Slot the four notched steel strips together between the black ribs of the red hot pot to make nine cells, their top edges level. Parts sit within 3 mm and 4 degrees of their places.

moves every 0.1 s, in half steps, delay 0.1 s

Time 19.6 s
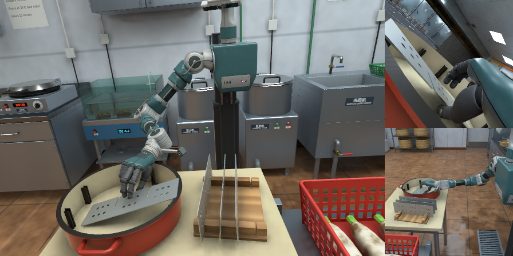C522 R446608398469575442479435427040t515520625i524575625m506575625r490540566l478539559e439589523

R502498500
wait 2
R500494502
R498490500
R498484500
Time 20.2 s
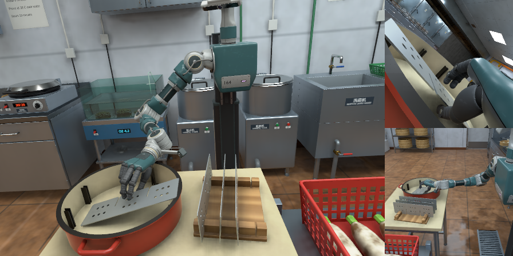C522 R446608397469575442479435427040t515520625i524575625m506575625r490540566l478539559e439589522

R498482500t500500499
R496476498
R496474498
R494472496t500502500
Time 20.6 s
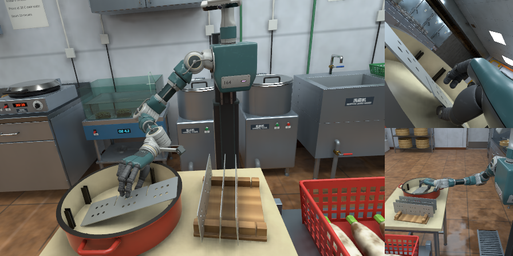C522 R445605397469575442479435427042t515518624i524575625m506575625r490540566l478539559e438587522

R494472496t500503500
R494474494
R496478494t501503500
R498482494t501503500
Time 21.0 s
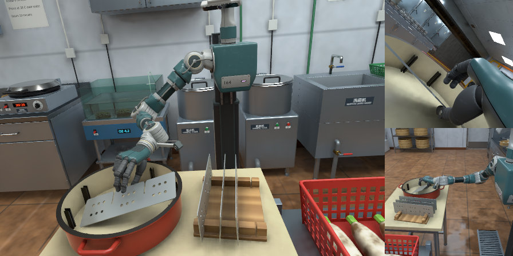C522 R444600396469575442479435427042t515518624i524575625m506575625r490540566l478539559e436585520

R500486496t500504500
hold
hold
hold
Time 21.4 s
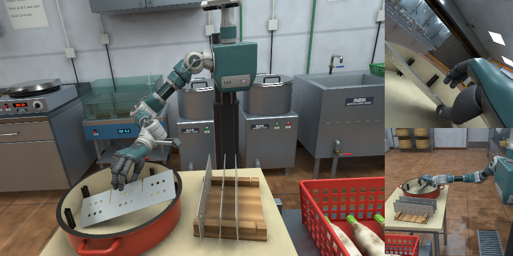C522 R443598394469575442480435427041t515519625i524575625m506575625r490540566l478539559e436584519

Rt500501500i500495500m500495500
hold
Ri500495500m500495500
Ri500495500m500495500
Ri500495500m500495500
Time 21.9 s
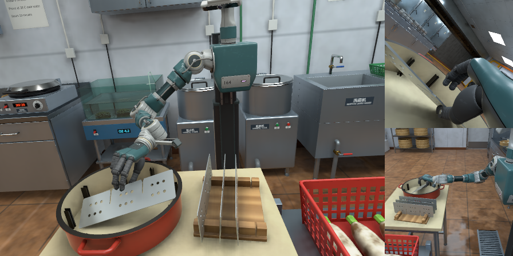C522 R443598394469575442480435427036t515518625i524570625m506570625r490540566l478539559e436584519

Ri500495500m500495500
Ri500495500m500495500
Ri500495500m500495500
Ri500495500m500495500
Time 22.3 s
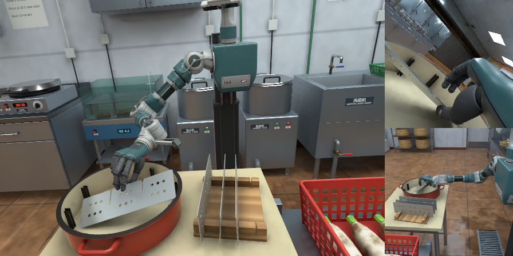C522 R443598394469575442480435427030t515518625i524563625m506563626r490540566l478539559e436584519

Ri500495500m500495500
Ri500495500m500495500
Ri500495500m500494500
Ri500495500m500494500
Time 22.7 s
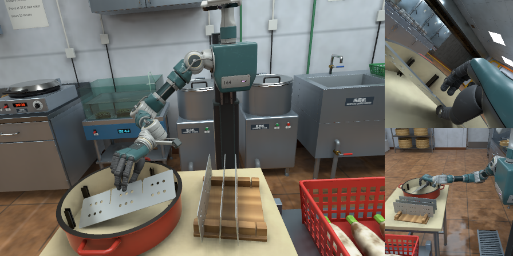C522 R443598394469575442480435427024t515518625i524557625m506557626r490540566l478539559e436584519

Rt500505500i500496500m500497500
Rt500510499i499499499m500499499
Rt501516497i499497498m500497497r500500498l501501498
Rt501520495i498495497m499495496r500500497
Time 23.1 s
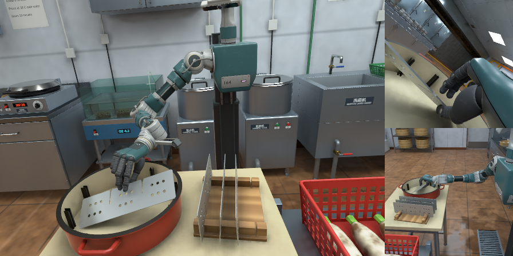C522 R443598394469575442479435427016t515521625i524552625m506552625r490540566l478539559e436584519

Rr500500497l501501497
Rt501513497i499494499m500495499r500500497
Rt501509498r500500497l500500498
Rt501510497i499494498m500495499r500500497l500500498
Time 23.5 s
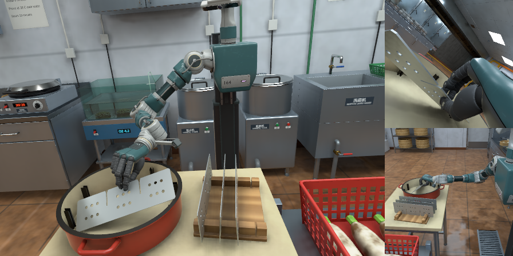C522 R443598394469575442479435427000t516534622i522549624m506547622r490540562l479540556e436584519

Rt501513496i499492497m499494498r500500497l500500498
Ri499493498r500501497l500501498
Rl500501498
Rt501515496r500501498l500501498
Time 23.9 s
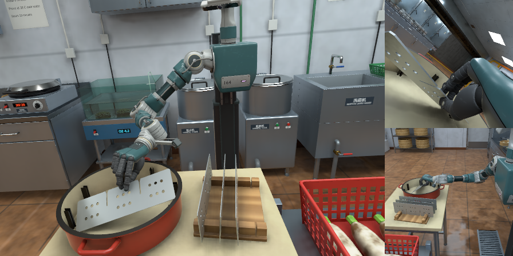C522 R443597394469575442480435427000t516533623i524547624m505545623r490540559l479540553e436584519

R502496502r500501498l500501498
R502496500502498500500
R502492498506498500500
R504490496508498500500r499502500
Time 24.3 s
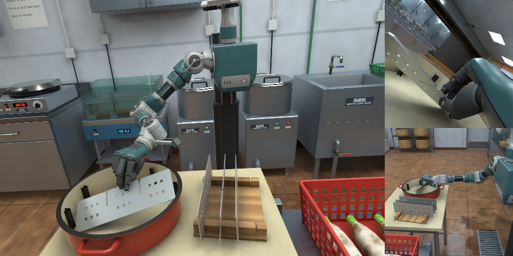C522 R443597394469576442480436426000t516533624i524546624m505545623r490542556l478542551e436583519

R504488494510498499500
R504486492514496499500
R505484490514494501500
R505484490514494501500e489468477
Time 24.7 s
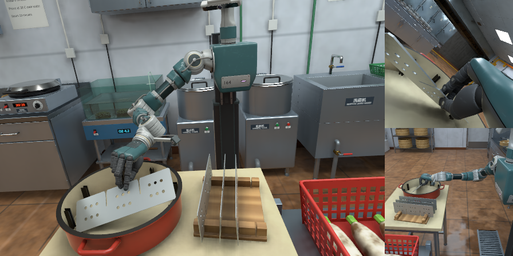C522 R443596393470580448481442421000t516533624i524546624m505545623r490543556l478542551e434580516

R506484492516496499500
R503482490516496499500
R505484490514496499500
R505486488514494499500
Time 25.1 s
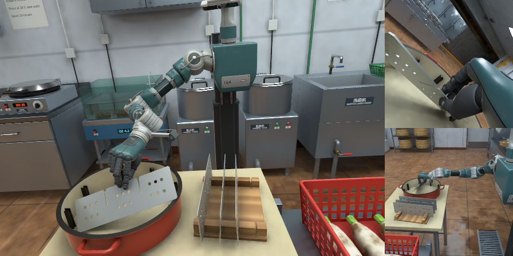C522 R444593391471585456484451415000t516533624i524546624m505545623r490543556l478542551e433574511

R503486488516494501500
R503488488516494501500
R503488488514496499500t501515494i497494497
R503488488514496499500
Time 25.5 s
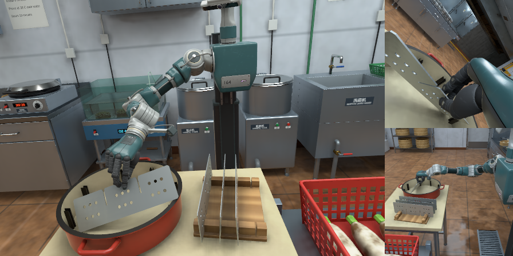C522 R444592388472589464487459410000t516533624i524546624m505545623r490543556l478542551e433571505

R501490486514496501500
R501490486514496501500
R501490488514496501500
R501490486514494499500
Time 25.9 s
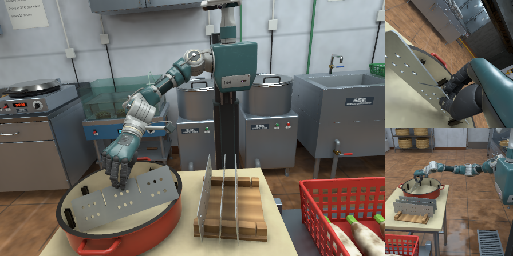C522 R444590385473593473490470405000t516533623i522546624m505545624r490543556l478542551e435568499

R501492486516494499500
R503492486516496501500
R503492486514496501500
R503494486514496501500
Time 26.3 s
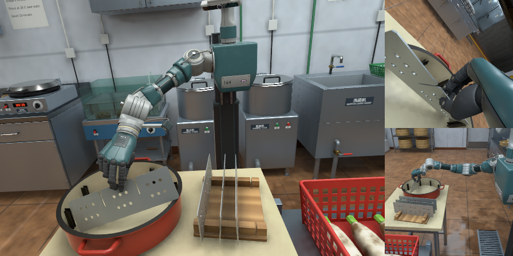C522 R444589382474595483494481402000t516534623i522546624m505546624r490543556l478542551e438566493

R503494486514496501500
R503494486514496501500
R503496486514496499500
R503496488512496499500
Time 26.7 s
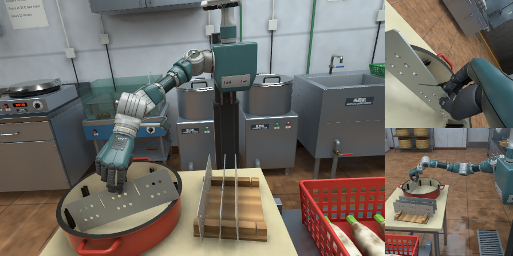C522 R444589379473596492497491400000t516534623i522546624m505546624r490543556l478542551e442563486

R504496492508496500500t501514496m500494497
R504496496506498502500
hold
hold
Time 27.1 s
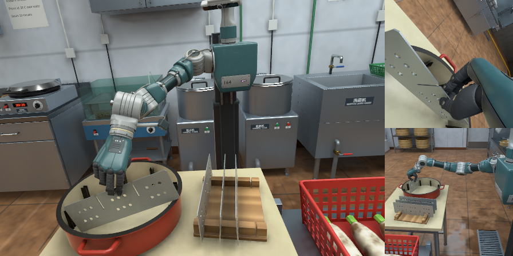C522 R444589377473596498500498400000t516534623i522546624m506546624r490543556l478542551e446561481

hold
R502498502t500507498i500497499m500497498
Rt500500499i500499500m500499500
Rt500499500i500501500m500501500
Rt500499500i500502500m500502500
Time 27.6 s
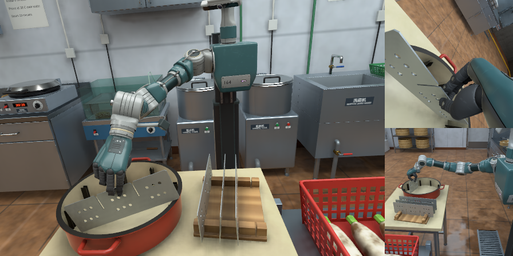C522 R444589377473596499500499400000t515532624i523546624m506546624r490543556l478542551e446560481

Rt500499500i500504500m500503500
Rt500498500i500504500m500503500
Rt500493500i502517500m500512501r500498503l501498502
Rt500493500i502521500m500514501r500499503l500499503
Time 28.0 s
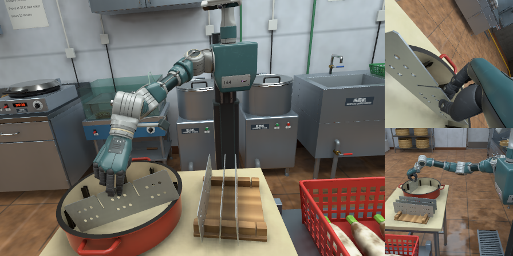C522 R444589376473596499500499400004t515529624i522546624m506550624r490543556l478542551e446560481

Rt500497500i501515500r500498506l501498506
Rt500501500l500500504
Ri500500501r500500504l500500502
Rr500500502l500500502
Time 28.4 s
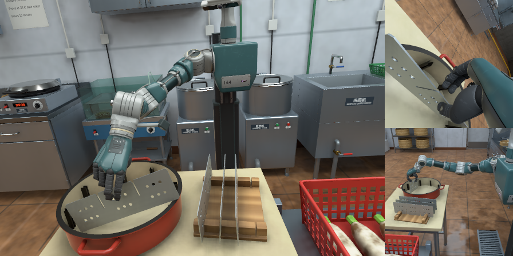C522 R444589377473596499500499400025t515524624i523564625m506563625r490541562l478540556e446560481

Rr500500502
hold
Rr500500502l501500501
R502498504500500502500r500499501
R502500504500498506500
R502502504498498508500l500499501
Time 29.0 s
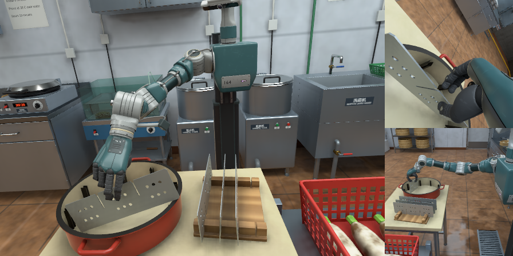C522 R444589377473596499500499400023t515525624i523563625m506563625r490541566l479540559e446560481

R500502504499498510500
R500502504499498510500
R502502504499498510500
R502504504499498510500
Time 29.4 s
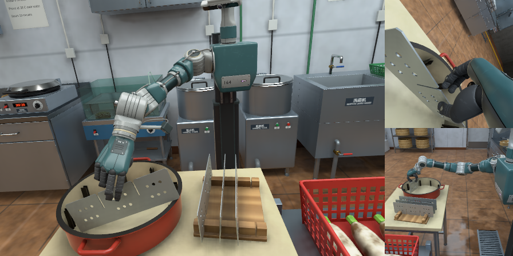C522 R444589377467595498501498400023t515525624i523563625m506563625r490540566l478539560e446561482

R502504504499498510500
R500502504499498510500
R500502504499498510500
R500502504499498510500
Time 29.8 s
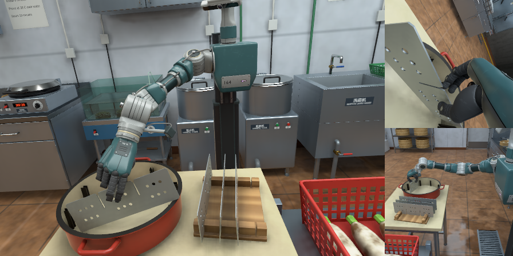C522 R444590377461592496503497400023t515525624i523563625m506563625r490540566l478539560e445562483

R502502504498498508500
R502500502498500506500
R502500502500500504500
hold
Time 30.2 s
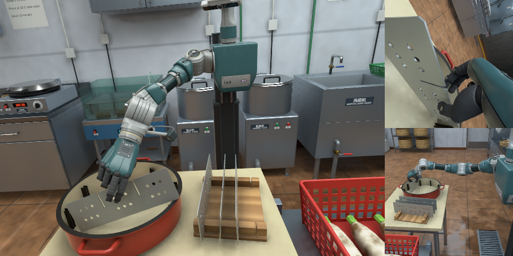C522 R443591377455589495504496400023t515525624i523563625m506563625r490540566l478539560e445562483

hold
Rt500503500i500497500m500497500
Rt500505500i500495500m500495500
Ri500495500
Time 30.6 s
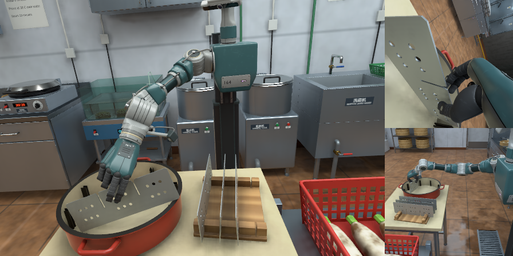C522 R443591377454589495504497400021t515526624i523562625m506562625r490540566l478539560e445562483

Rt500505500i500495500m500495500
Rt500504500i500495500m501495500
Rt500504500i500495500m501495500
Rt500504500i500494500m500495500
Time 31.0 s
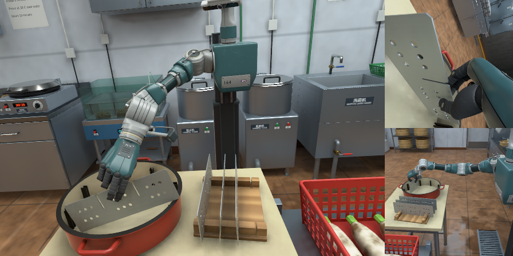C522 R443591377454589495504497400009t515532624i523555626m506555625r490540566l478539560e445562483

Rt500505500m500496500
Rt500505500
Rt500505500
Rt500503499i500497499m499498499
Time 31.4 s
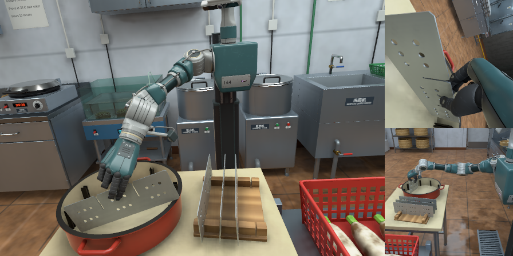C522 R443591377454589495504497400000t515536625i524551626m507551626r490540566l478539560e445562483

Rt501509497i499493498m499494497r500501498l501501498
Rt501515494i497490496m499491495r500500497
Rt502516493r500500497l501500497
Rt502517494i497491496m499492496r500500497l501500497
Rr500500497
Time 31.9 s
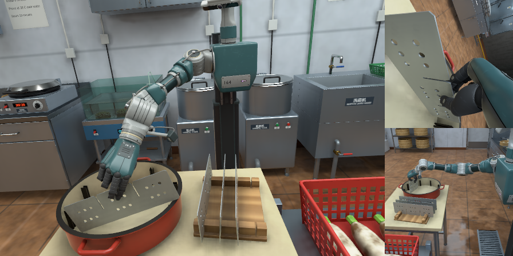C522 R443591377454589495504497400000t515537624i523549625m506549625r490540563l479540557e445562483

Rr500500497l500500498
Rr500500497l500500498
hold
Rr500501497l500501498
